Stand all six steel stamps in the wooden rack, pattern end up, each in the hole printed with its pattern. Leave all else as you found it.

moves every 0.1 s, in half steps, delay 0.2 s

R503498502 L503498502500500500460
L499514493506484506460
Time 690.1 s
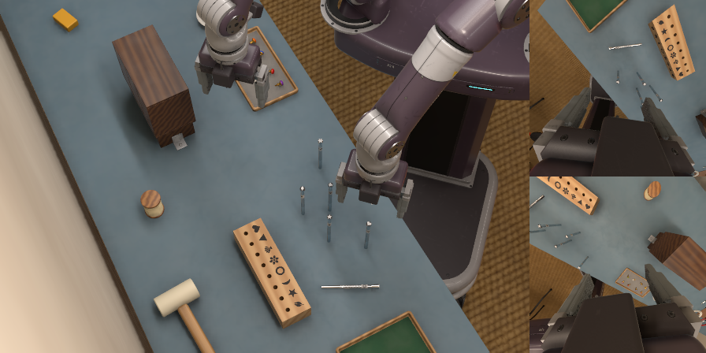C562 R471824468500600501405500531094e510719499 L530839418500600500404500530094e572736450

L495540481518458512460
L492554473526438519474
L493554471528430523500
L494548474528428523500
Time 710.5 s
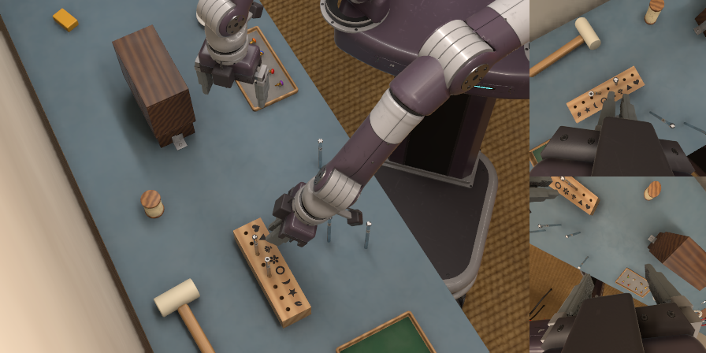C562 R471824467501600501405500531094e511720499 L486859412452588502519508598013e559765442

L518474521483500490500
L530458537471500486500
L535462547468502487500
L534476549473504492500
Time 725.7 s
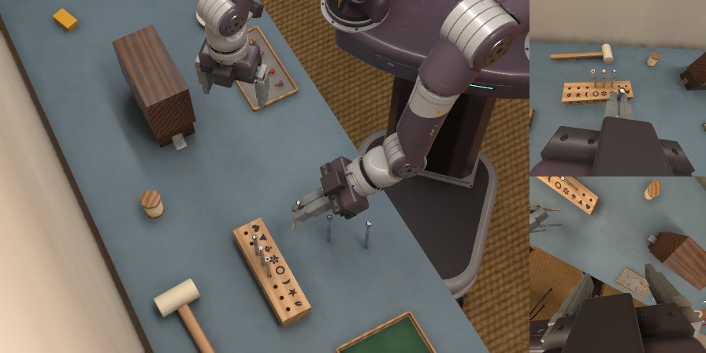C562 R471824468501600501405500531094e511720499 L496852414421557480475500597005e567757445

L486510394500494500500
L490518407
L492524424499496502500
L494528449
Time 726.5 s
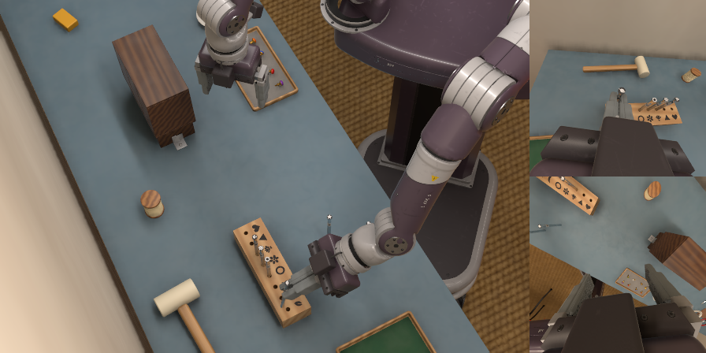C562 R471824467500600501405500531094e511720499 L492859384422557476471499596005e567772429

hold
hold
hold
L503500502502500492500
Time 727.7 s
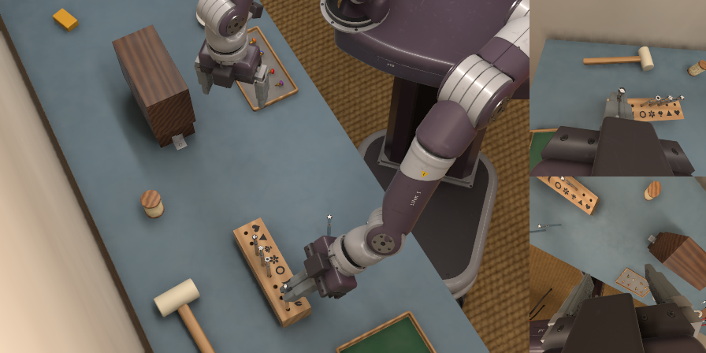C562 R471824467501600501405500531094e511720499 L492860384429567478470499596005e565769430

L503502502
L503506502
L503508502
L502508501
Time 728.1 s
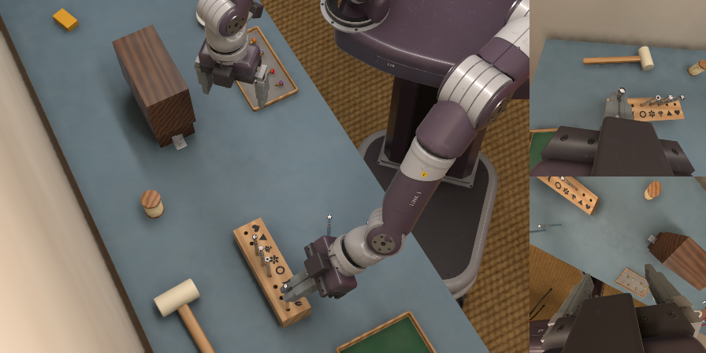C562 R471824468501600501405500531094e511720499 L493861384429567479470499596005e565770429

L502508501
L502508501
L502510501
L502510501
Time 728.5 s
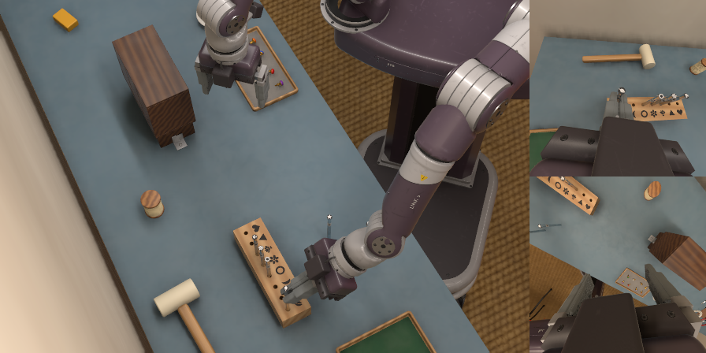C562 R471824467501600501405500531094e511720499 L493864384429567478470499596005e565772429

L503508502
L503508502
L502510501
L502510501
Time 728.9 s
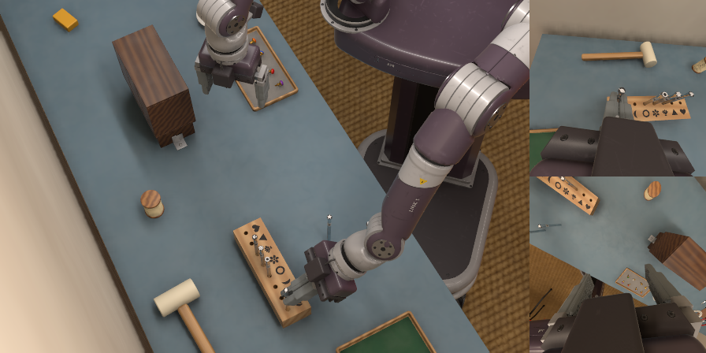C562 R471824467501600501405500531094e511720499 L493866384429567478470499596005e565774429

L503510502
L503508502
L502508501
L502510501500500500510
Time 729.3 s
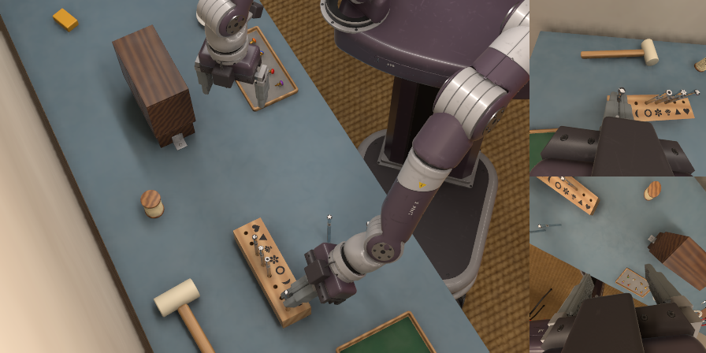C562 R471824467501600501405500531094e511720499 L493869384429567478470499596005e564776429

L503506502500500500508
hold
hold
hold
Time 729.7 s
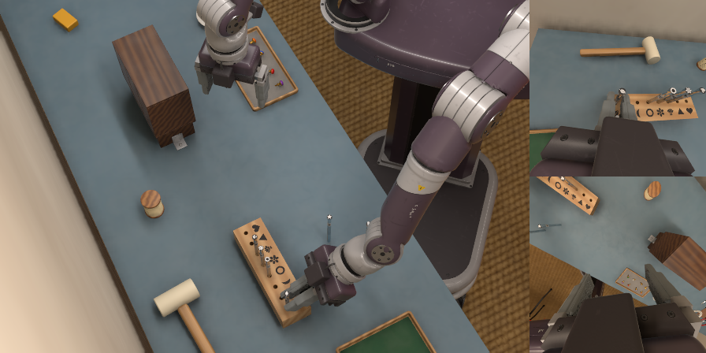C562 R471824467501600501405500531094e511720499 L493870384429567479470499596013e564777428

L502498501
hold
hold
L522488510
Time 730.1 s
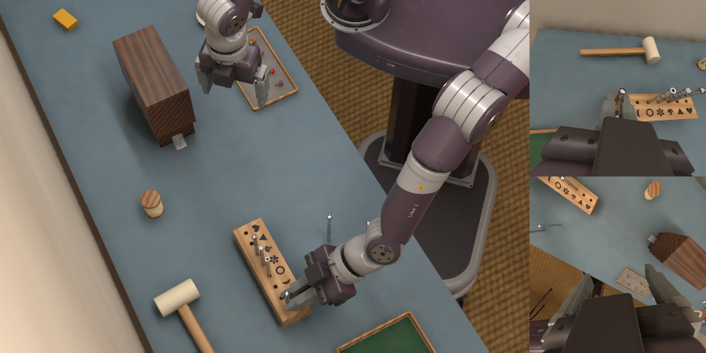C562 R471824467501600501405500531094e511720499 L493870384429567479470499596013e564778428

L542476519500498500500
L556454531499496502500
L562438541498496503515
L565434552498494503500
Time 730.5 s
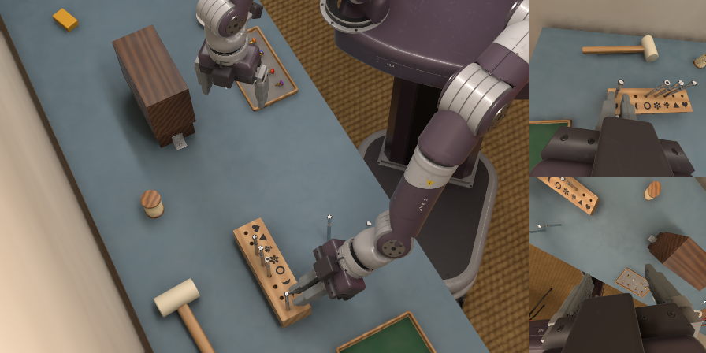C562 R471824467501600501405500531094e511720499 L499865387429567477469499595013e567770430

L569438561498492503500
L575452567497492505500
L579468572499492506500
L583484574499492506500
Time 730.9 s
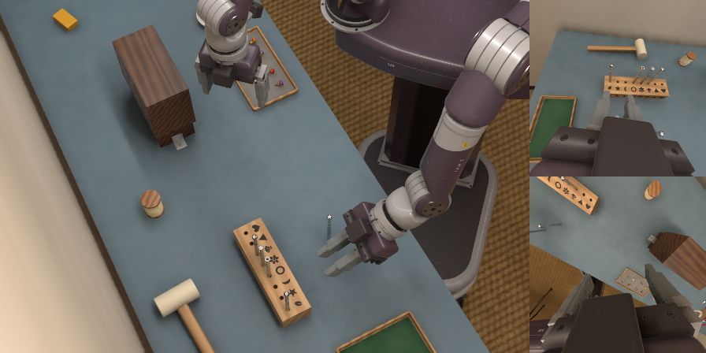C562 R471824468501600501405500531094e511720499 L513853400428564472464501593028e576754439

L583496574499492506500
L583512574497492505500
L577528571497492505500
L556552552497492505500
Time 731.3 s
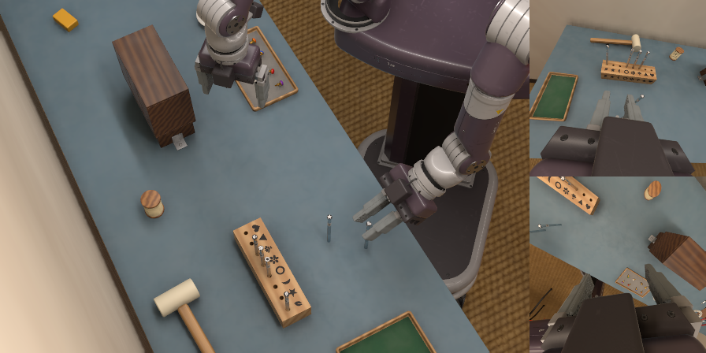C562 R471824468501600501405500531094e511720499 L530852415428560466458500591028e582750445

L534572530498494503500
L510570510
L496554500
L494530499
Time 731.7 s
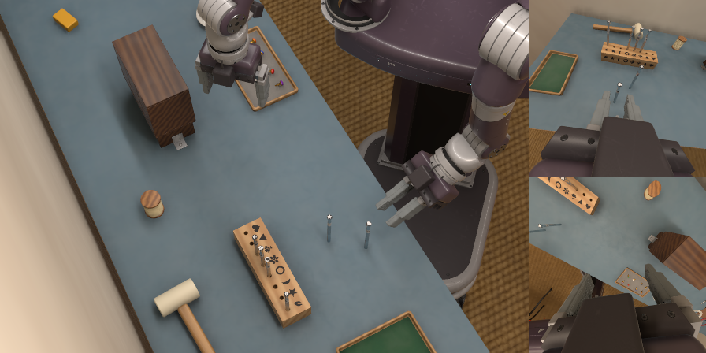C562 R471824468500600501405500531094e511720499 L538865422427558463454500589028e579763443

hold
hold
hold
L489506496
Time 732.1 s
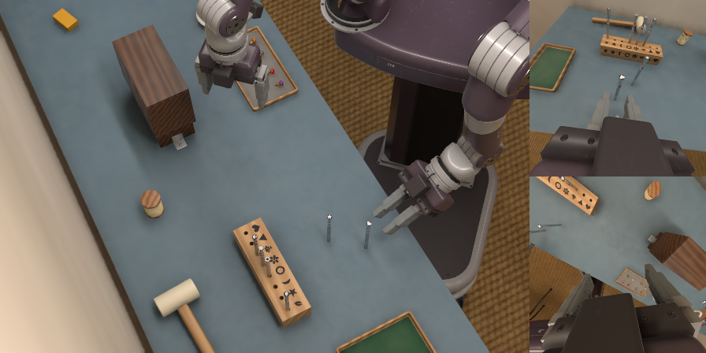C562 R471824468500600501405500531094e511720499 L537869422428558462454500589028e577767442

L476514489501500503500
L473516487
L477512487
L486508492
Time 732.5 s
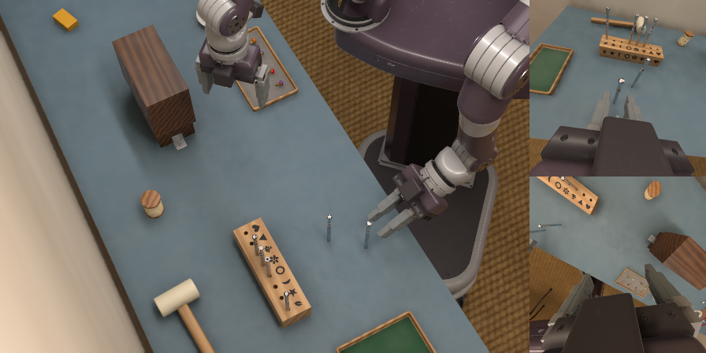C562 R471824468500600501405500531094e511720499 L532871420427557463454499589028e575769442

L495502497
L500500500
hold
hold
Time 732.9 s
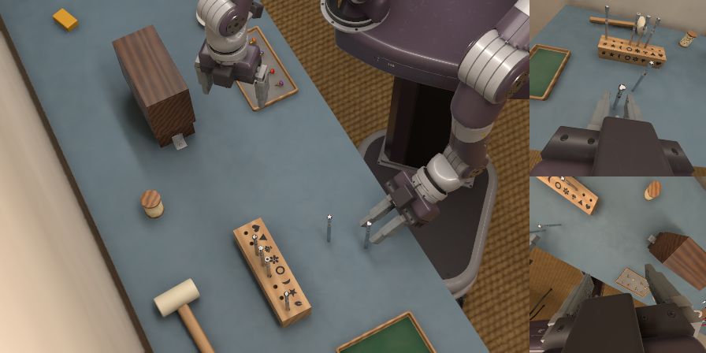C562 R471824468500600501405500531094e511720499 L530873419427557463454500589028e574771442

L502498501500500500472
hold
hold
hold
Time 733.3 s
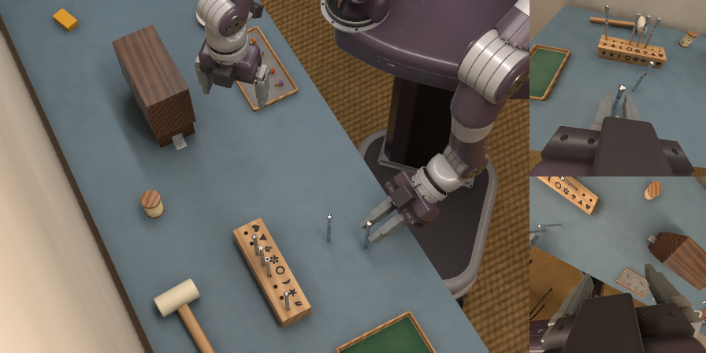C562 R471824467501600501405500531094e511720499 L530873419427557463454500589005e574771442

hold
hold
L496472503
L489442503
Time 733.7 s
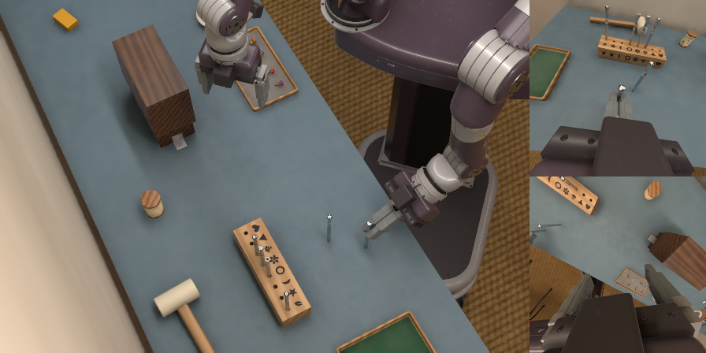C562 R471824467500600501405500531094e511720499 L530873419427557463454500589005e574771442

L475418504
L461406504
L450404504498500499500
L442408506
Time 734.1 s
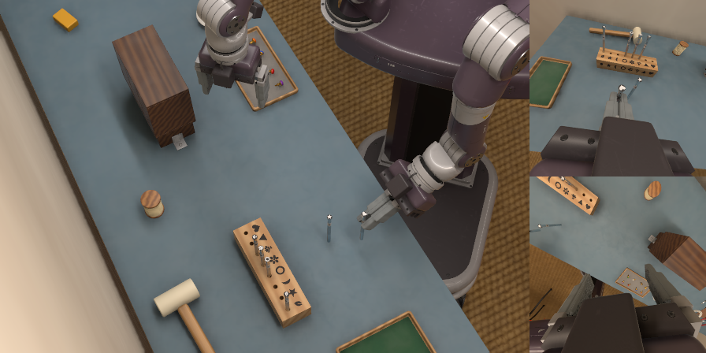C562 R471824468501600501405500531094e511720499 L525858419427557463454500589005e575756448

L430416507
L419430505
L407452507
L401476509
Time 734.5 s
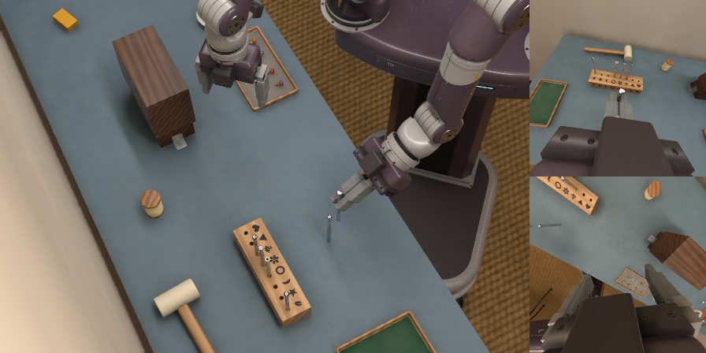C562 R471824468500600501405500531094e511720499 L510841420428558462454501589005e575744457

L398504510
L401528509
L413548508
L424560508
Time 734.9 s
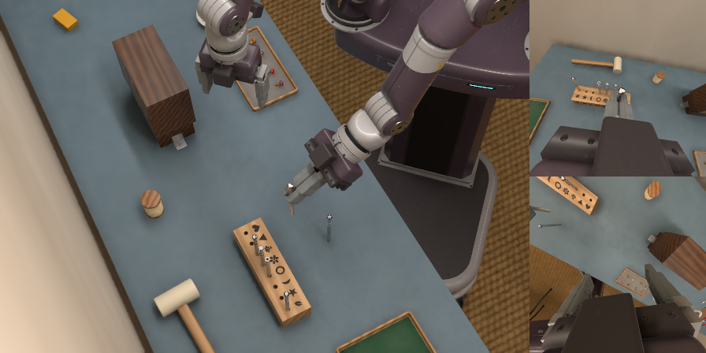C562 R471824468500600501405500531094e511720499 L488841421428558462454500589005e565749459

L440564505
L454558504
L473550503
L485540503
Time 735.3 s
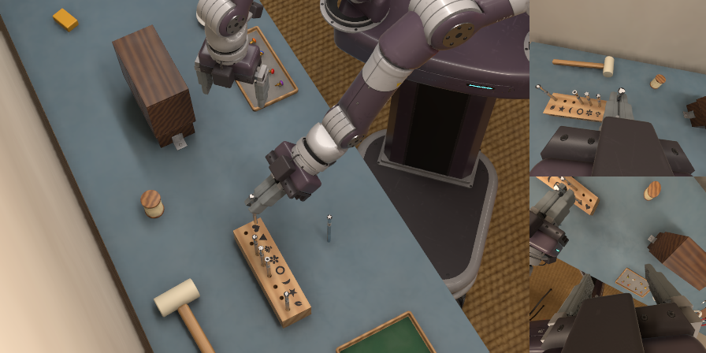C562 R471824468500600501405500531094e511720499 L474854422428558462454500589005e554764459

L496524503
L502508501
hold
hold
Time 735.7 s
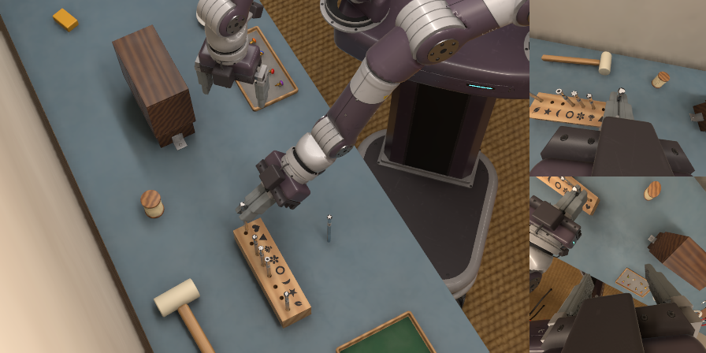C562 R471824467500600501405500531094e511720499 L472859423427557462454500589005e552769459

hold
L500502500499500502500
L498506499
L500508500
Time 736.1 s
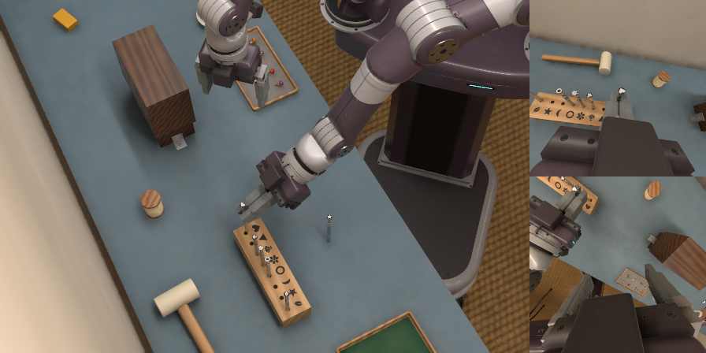C562 R471824468501600501405500531094e511720499 L472860422427557462454500589005e551770459

L502510501
L503510502
L503508502
L502508501
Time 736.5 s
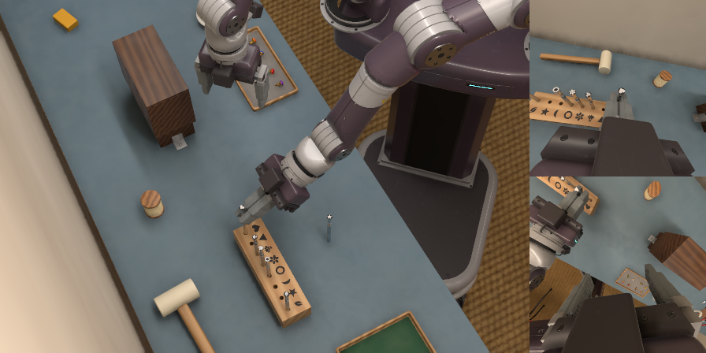C562 R471824467501600501405500531094e511720499 L471862422427557462454500589005e551772459

L502512501
L503510502
L503508502
L503508502
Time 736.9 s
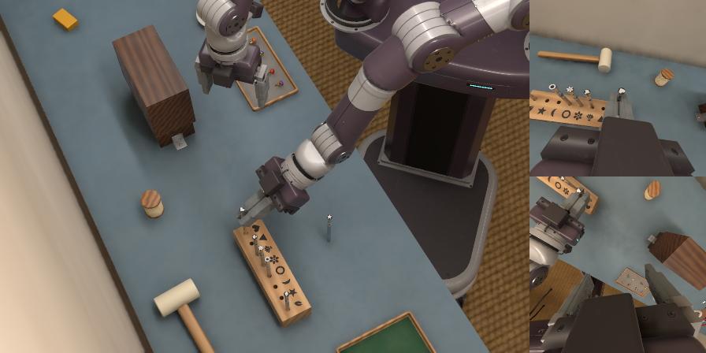C562 R471824468501600501405500531094e511720499 L471865422427557462454500589005e550774459

L502510501
L502510501
L502508501
L503508502
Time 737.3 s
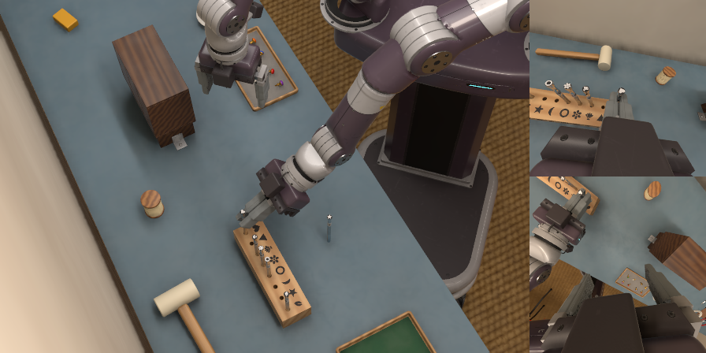C562 R471824467500600501405500531094e511720499 L471867422427557462454500589005e550777458

L503510502
L504508500502500501510
L503504499502500501507
hold
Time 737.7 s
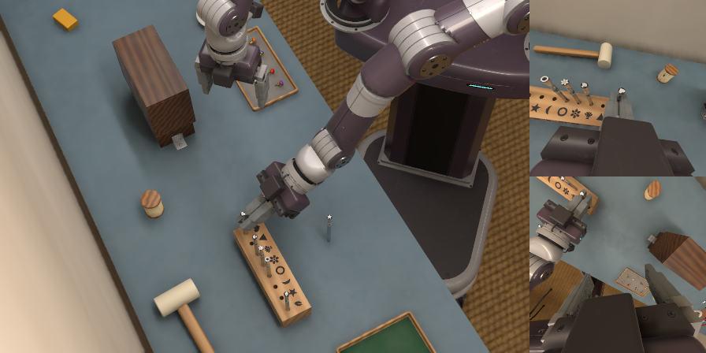C562 R471824468501600501405500531094e511720499 L471869422427557462454500589011e549779458

hold
hold
hold
hold
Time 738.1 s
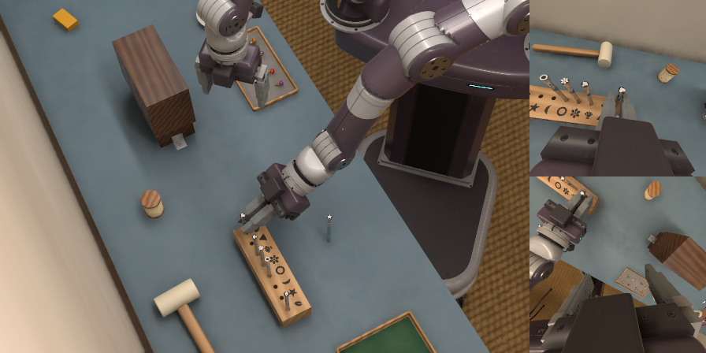C562 R471824468501600501405500531094e511720499 L471870422427557462454500589012e549779458

hold
L522486510
L543472517
L559450517
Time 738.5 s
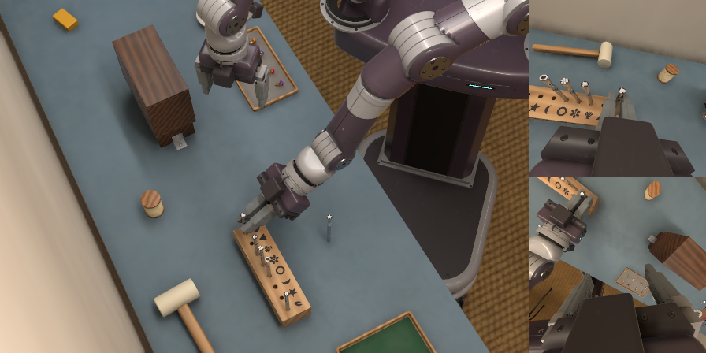C562 R471824467501600501405500531094e511720499 L473869423427557462454499589012e550777458

L569434511498500499515
L583430507
L594440504
L604458503
